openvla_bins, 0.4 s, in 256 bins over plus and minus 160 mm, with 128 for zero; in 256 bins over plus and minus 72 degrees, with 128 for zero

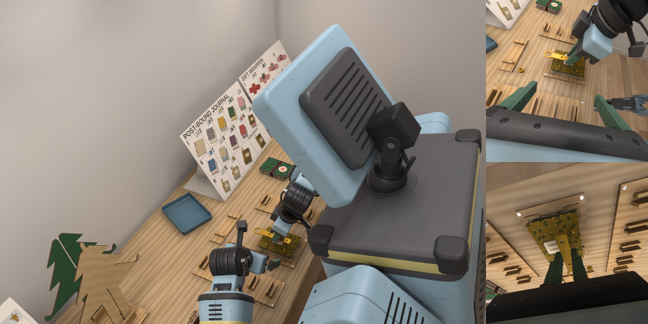R 108 234 1261, -22 64 73, -47 59 -66, 17. L 42 265 1131, 38 14 92, 89 24 -40, 110. Base. Camera 1056, -7 -77 -64

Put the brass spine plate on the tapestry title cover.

125 135 126 129 127 128 0 128 128 128 128 128 128 255 128 128 128
